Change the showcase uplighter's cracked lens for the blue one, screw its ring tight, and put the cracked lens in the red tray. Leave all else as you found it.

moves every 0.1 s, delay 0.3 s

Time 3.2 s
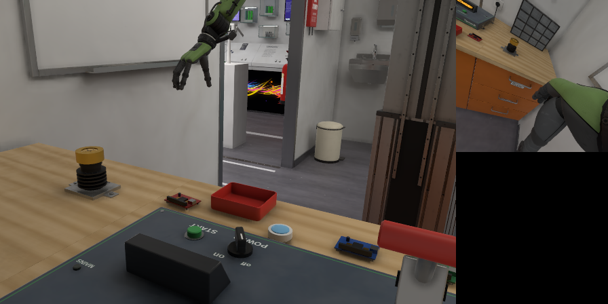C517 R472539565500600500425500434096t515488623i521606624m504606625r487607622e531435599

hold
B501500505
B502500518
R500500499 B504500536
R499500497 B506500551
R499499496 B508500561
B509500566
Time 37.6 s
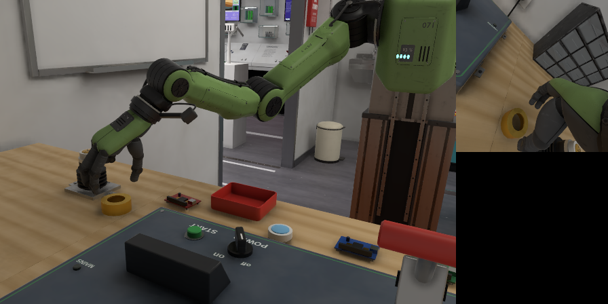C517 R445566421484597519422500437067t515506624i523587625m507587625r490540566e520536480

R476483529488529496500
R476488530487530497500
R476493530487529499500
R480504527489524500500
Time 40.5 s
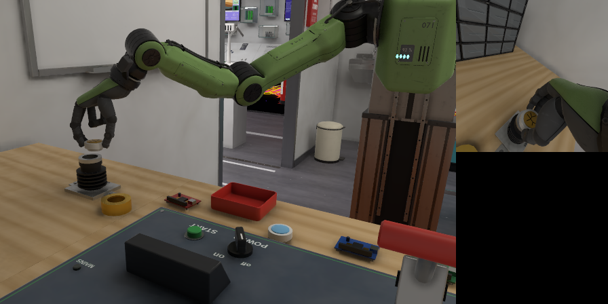C517 R431554442497599485402500521035t515521624i524570625m507572625r490541560e510530492

R559502488500490499500
R558504487500487499500r500501499
R558505487500485499500
R559507487500483499500
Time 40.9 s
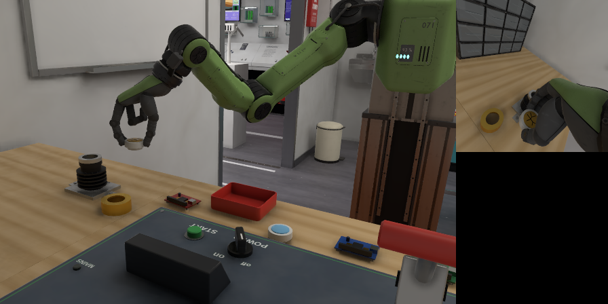C517 R455552438497599484401499515035t515521624i524570625m506571625r490541557e517542496

R558508487500481499500
R556510488500480499500
R554512488500479499500
R547514489500481499500
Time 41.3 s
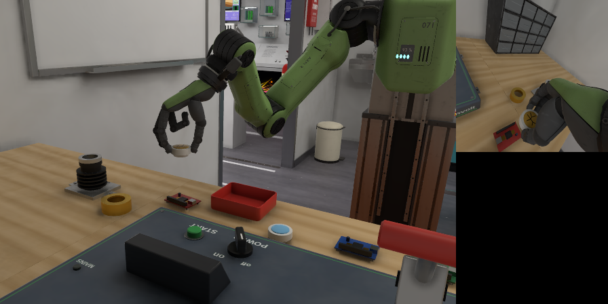C517 R479554433500599484400499494035t515521624i524570625m506571625r490542556e526552497

R539515491500484499500
R528518493500488499500
R518519496500492500500
R509513498500496500500
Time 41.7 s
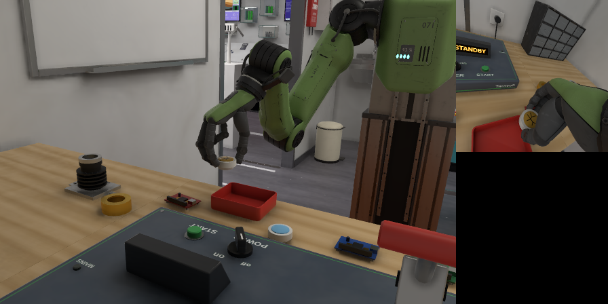C517 R501559428505599485406499466035t515521624i524570625m506571625r490542556e539561496

hold
hold
R500500499
R500501499500500500500
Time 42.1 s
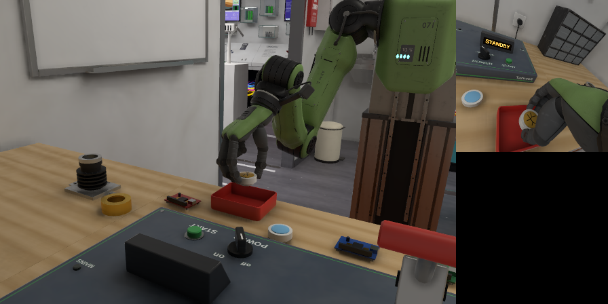C517 R510566427507599486411500454035t515521624i524570625m506571625r490542556e547566498

R498508498
R496516498
R497519499
R498519499500499500500
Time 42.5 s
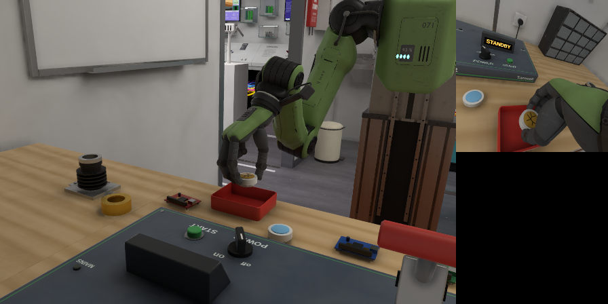C517 R510566426507599486411500454035t515521624i524570625m506571625r490542556e548566498

R500517500
R500512500500499500500
R500506500
hold
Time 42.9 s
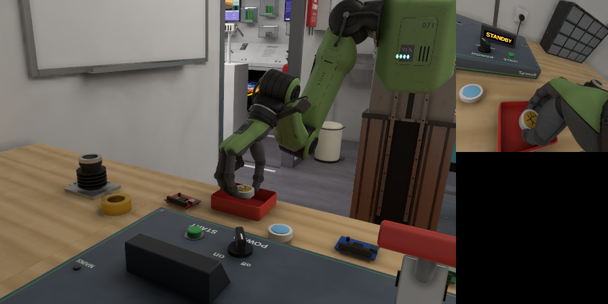C517 R509574426508599486412500453035t515521624i524570625m506571625r490542556e549567501

hold
hold
R500500500t501510498i499494499m500494498
Rt500501500i500499500m500499500
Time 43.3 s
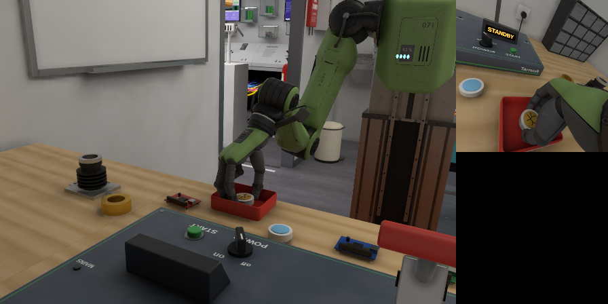C517 R509577426508599486412500452035t515521624i524570625m506571625r490542556e550568503

Rt500499500i500502500m500502500
Rt500498500i500503500m500503500
Rt500497500i500504500m500504500
Rt500497500i500504500m500504500
Rt500498500i500504500r500499502
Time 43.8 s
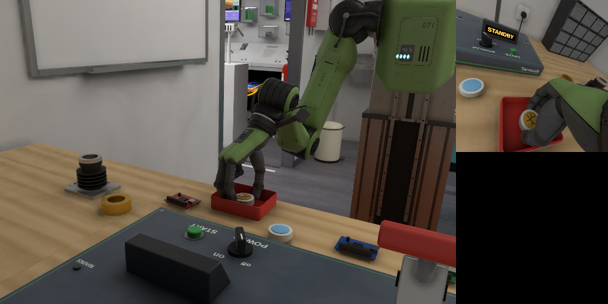C517 R509577426508599486412500452038t515519624i524572626m506573626r490542556e550568503

Rr500499505
R500492500r500499505
R500479500500501500500r500499505
R504469493501497501500r500499504
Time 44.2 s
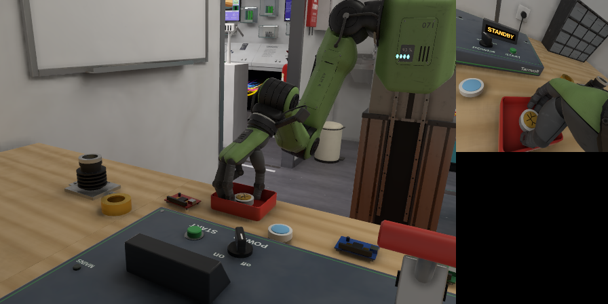C517 R509577426508599486412500452046t514516624i524576626m506577626r490542557e550568503

R510466480503488502500r500499504
R515473466505480503500
R519484456505474504500r500500502
R522494454505472505500
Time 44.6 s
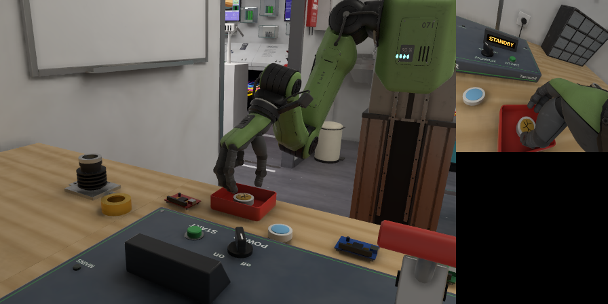C517 R510568424507599487414500449046t514516624i524577626m506577626r490540563e548566498

R521501456504474505500
R518508465502479504500
R513515476501486503500
R507515487501492502500
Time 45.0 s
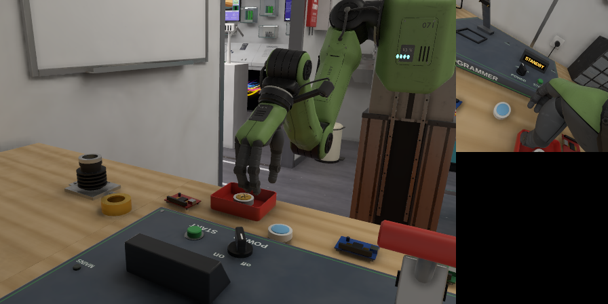C517 R517562406504600497439500421046t515516624i524577626m506578626r490540566e553561479

R503508495
hold
hold
hold
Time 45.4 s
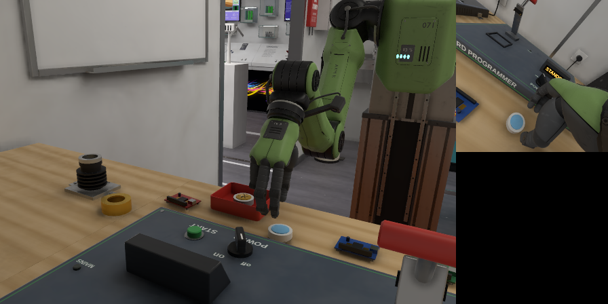C517 R521567397500600501454500411046t515516624i524577626m506578626r490540566e558559473

R504506496500498500500t500492500i499508500m500508500
R507513492500496500500
R506519494
R502521498i500502500
R500518500
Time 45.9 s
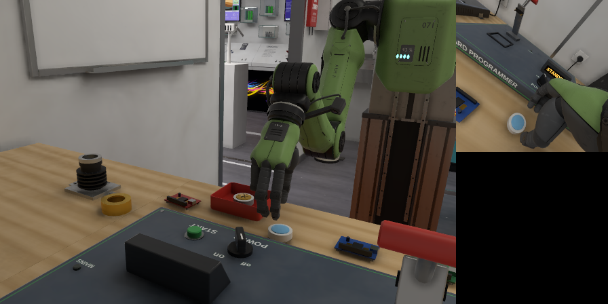C517 R522568396500600500455500410049t514515624i524579626m506579626r490540566e559559473

R500514500
R500508500
hold
hold
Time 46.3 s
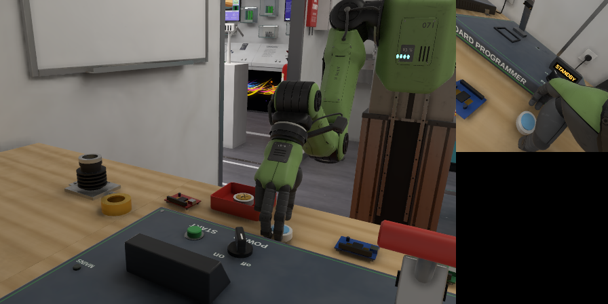C517 R523576395500600500458500409062t514508624i523585626m506585626r490540566e561561475

hold
Rt501509500i500492500m500491500
Rt501513500i500489500m500488500
Rt500512500i500489500m500488500
Rt500502500i500496500m500499500
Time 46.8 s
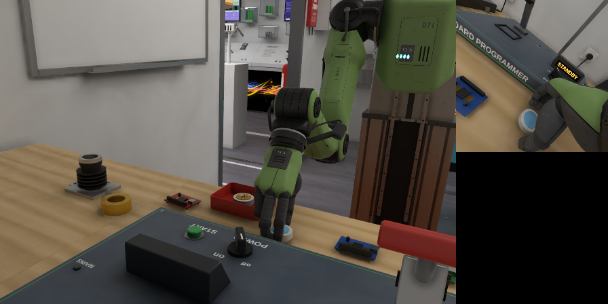C517 R523578395500600500458500409062t514508624i523585626m506585626r490540566e562561475

Rt500505499i500497499m500497499r500500499
Rt501513498i500493499m500492498r500500497
Rt502521495i499489498m500488497
Rr500500497
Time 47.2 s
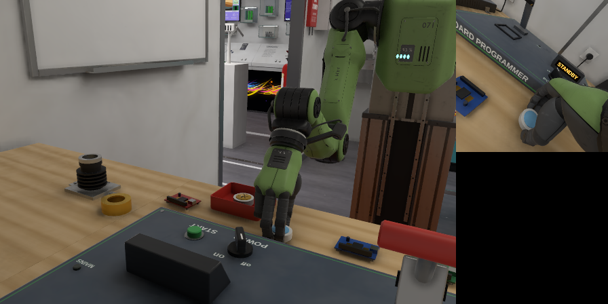C517 R523578395500600500457500409039t515520624i523574626m506574626r490540566e562561475

R500492500t501521495i499489498m500489497r500500497
R500478500
R492467503500503500500r500500497
R478462510500509500500r500501497
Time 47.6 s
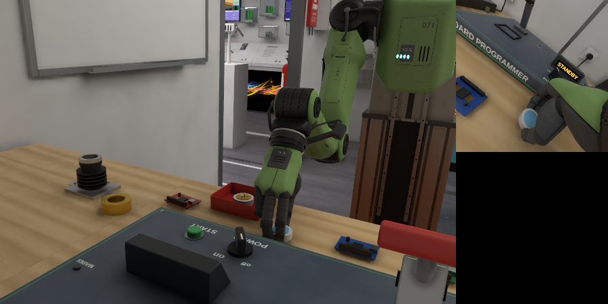C517 R523578395500600500457500409035t516522624i524572625m506572625r490540563e562561475

R463465518500516500500
R452473523500521500500
R446481526500523500500r500501498
R444484527500523500500
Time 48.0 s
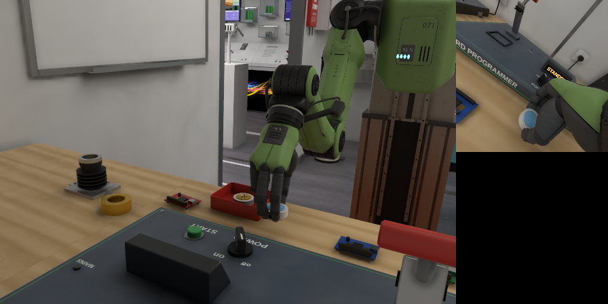C517 R519566397500600500452500412034t515522624i524571625m506571625r490540559e557558472

R444487527500523500500
R444488527500523500500t502521495r500501499
R443490528500522500500
R443491529500521501500
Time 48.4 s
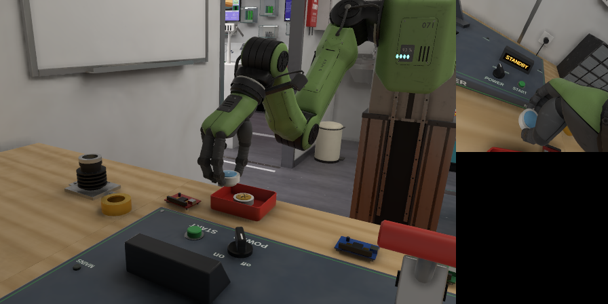C517 R498557407500600500426500432034t515522624i524571625m506571625r490542557e540553477

R443493529500520501500
R443494528500519500500
R444495528500517500500
R443496529500515501500
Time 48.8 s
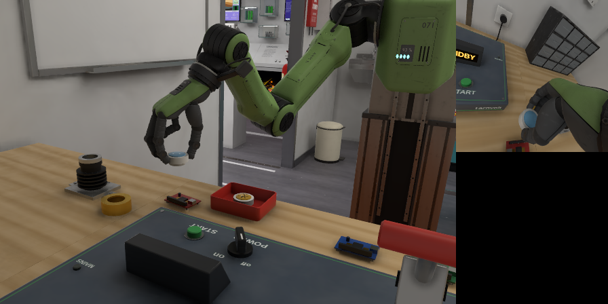C517 R474552419500600500408500460034t515522624i524571625m506571625r490543556e526545482

R446497528500512501500
R450499526500509501500
R456502522500506501500
R463504518500503501500
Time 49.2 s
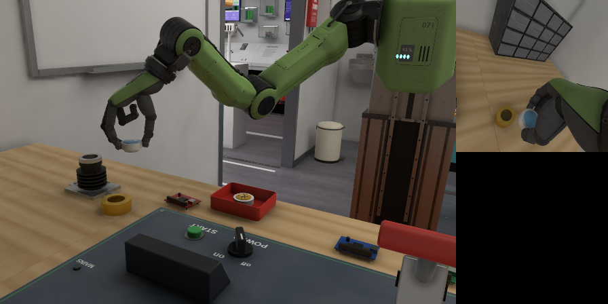C517 R449550431501600500401501485034t515522624i524571625m506571625r490543556e515535487

R474508513
R485512508500500501500
R494511503
R499506501500500500500
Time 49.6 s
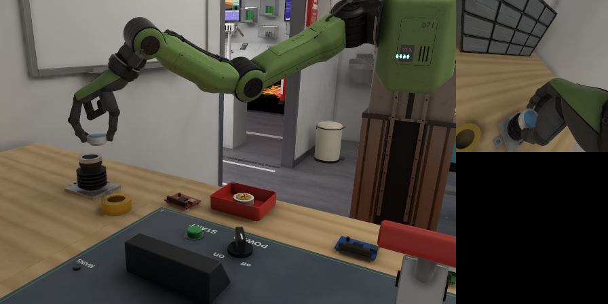C517 R430551441501600500400501496034t515522624i524571625m506572625r490543556e509524488

hold
hold
hold
hold
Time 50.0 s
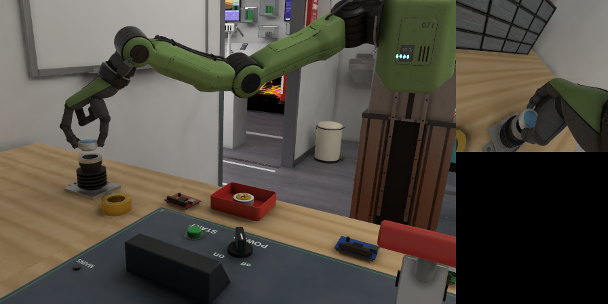C517 R426555443500600500400500496034t515522624i524571625m506572625r490543556e508523488

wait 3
R501505500t503521495
R501510500
R500511500
R500509500
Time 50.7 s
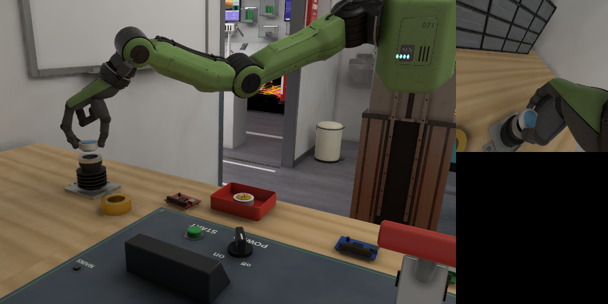C517 R426555443500600500400500496034t515522624i524571625m506571625r490543556e508523488

R500507500
R500505500
hold
hold
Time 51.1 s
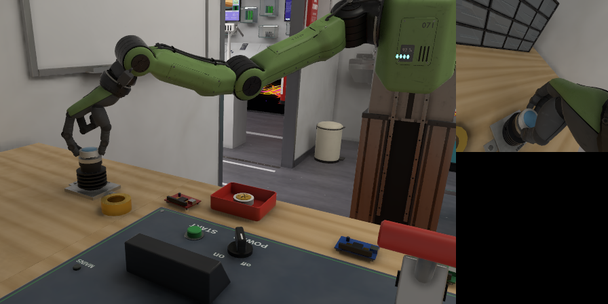C517 R426559443500600500400500496034t516522624i524571626m506571625r490543556e509524488

Rt501511498i499494499m500495499
Rt500499500i500499500m500499500
Rt500499500i500502500m500502500
Rt500498500i500503500m500503500
R501501500t500497500i500504500m500504500
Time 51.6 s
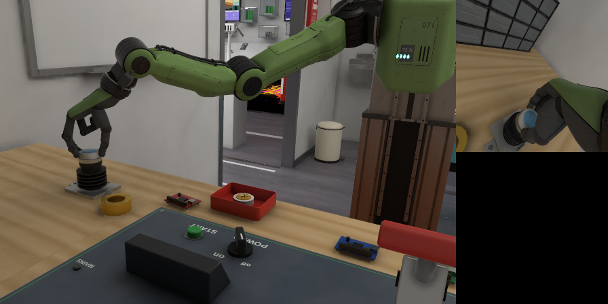C517 R426560444500600500400500496035t516522624i524571626m506571625r490543556e509525488

Rt500493500i500507500m500509500r500499502
Rt499492500i500508500m500509500r500499505
Rr500499506
Rr500499506
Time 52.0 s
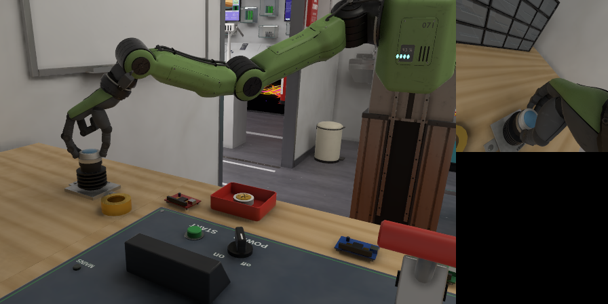C517 R426560444500600500400500496041t516519624i524575626m506574625r490543556e509525489

Rr500499505
R500492499r500499504
R501479498500498500500
R510475490503491501500
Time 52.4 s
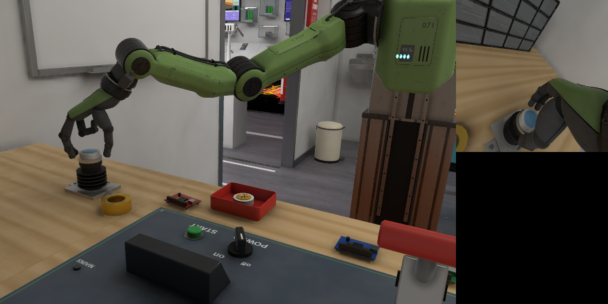C517 R426560443500600500400500496056t515511624i524582626m506583625r490541562e509525488

R523484475508481502500
R531497464510474502500
R534506460511471503500
R532514463510471504500
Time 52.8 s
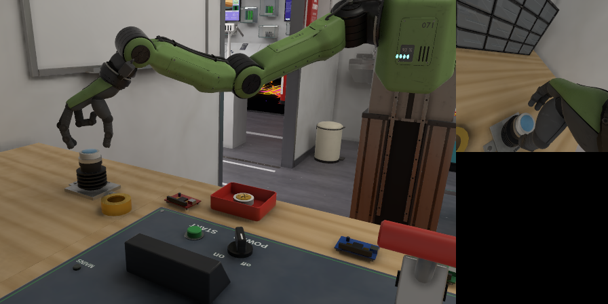C517 R427554442499600502400500491057t515511624i524582626m506583625r490540566e509523487

R529521467509473505500
R522525475507479504500
R514526484504486503500
R507521492502493502500
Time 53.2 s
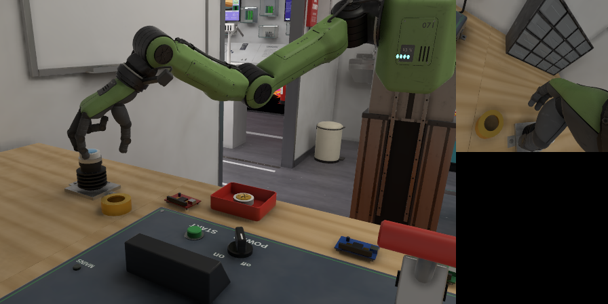C517 R440555426491598516412500452057t515511624i524582626m506583625r490540566e515529481

hold
R500502499500499500500
hold
hold
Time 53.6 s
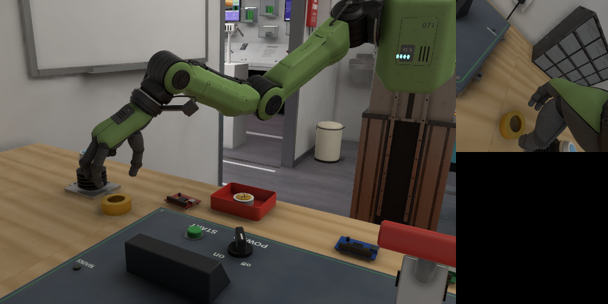C517 R447565419482596520425500433057t515511624i524582626m506583625r490540566e520536480

R499509500t500493500i500508500m500507500
R498519501
R499524501t500494500
R499523500500499500500
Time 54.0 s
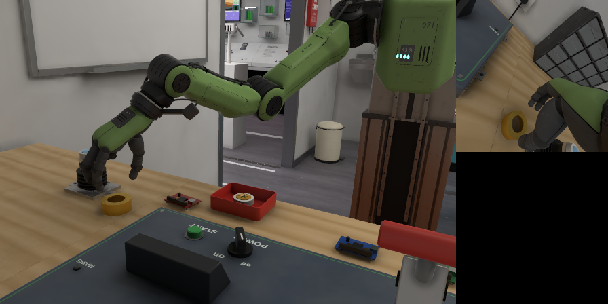C517 R447566419482596521426500433057t515511624i524582626m506583625r490540566e520536479

R500519500
R501514500
R501508500
hold
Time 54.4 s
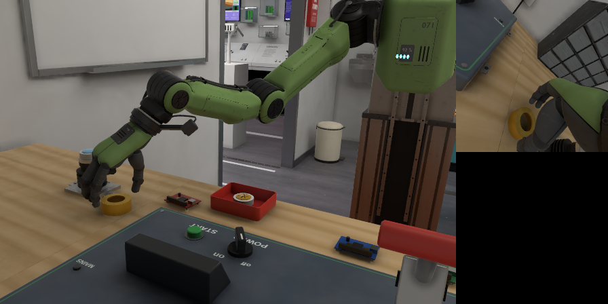C517 R446575419482596520426500432071t515504625i524590626m506590625r490540566e521537480

hold
Rt500504500i500497500m500496500
Rt500512500i500489500m500488500
Rm500488500
R500500500t500509500i500489500m500495500
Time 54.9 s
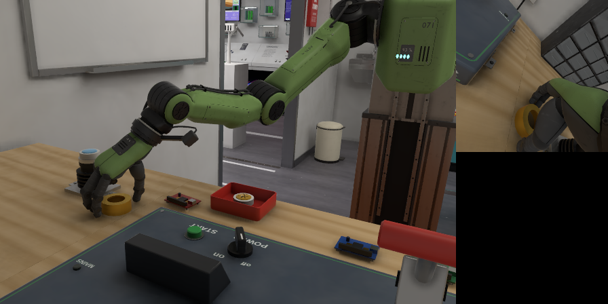C517 R446579419482596520427500432072t515504625i524590626m506590625r490540566e522538480

Rt500497500i500495500
Rt500505499i499498499m500496499
Rt501519497i499492499m500489498r500500498
Rt503534493i498486498m500484496r500500497
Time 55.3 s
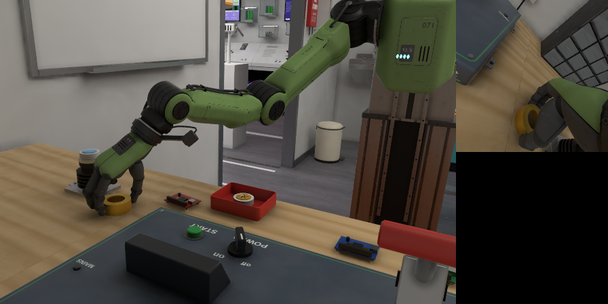C517 R446579419481596520427500432053t515512625i524580626m506581625r490540566e522538480

R500498500t503536491i499484497m500483495
R499487500t502536491i499481497m499480495r500500497
R498473502500501500500t502534491i498482497m499481495r500500497
R493461508500504500500t502532492i498484497m499482495
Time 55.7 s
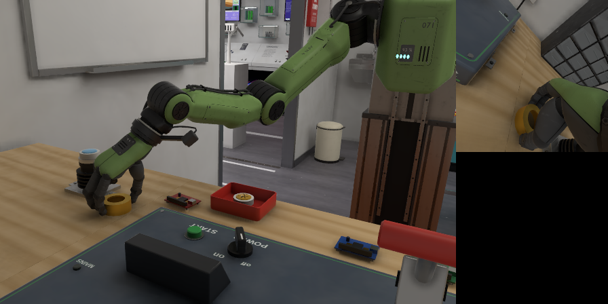C517 R446579419482596520427500432051t515514624i524579625m506580625r490540564e522538480

R487456516500507500500t501528494i498487498m500485496r500500497
R479456524500509500500t501524495i499489498m500487497
R473461530500511500500t500520497i499490499m500489498r500501497
R472470532500511500500t500518497i500491499m500490498
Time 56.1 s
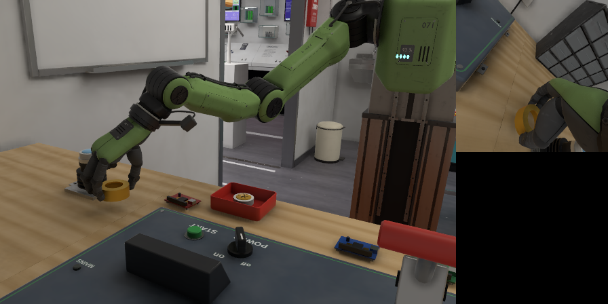C517 R445569421482596521425500434050t515514624i524578625m506579625r490540561e520536480

R473479531500510500500t500517498i500492499r500501498
R476489529500508500500m500490498r500501499
R480497525500507501500t500519497i499491499m500489498r500501499
R488507515t501523496i499490499m500488497r500501499
